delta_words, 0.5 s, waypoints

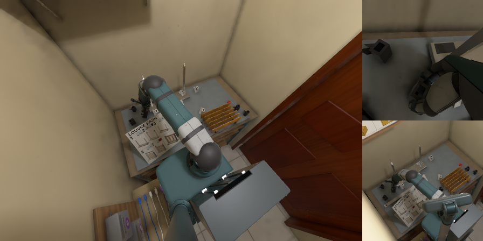R -319 863 584, -37 85 -38, 22 48 85, 34, tips 15 23 124, 24 71 125, 6 72 125. Base. Camera 1695, 0 86 51, 100 0 0

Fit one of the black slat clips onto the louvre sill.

R right 15 up 40 cw 1 close 19t501512498i500493499m500492498 B500500500
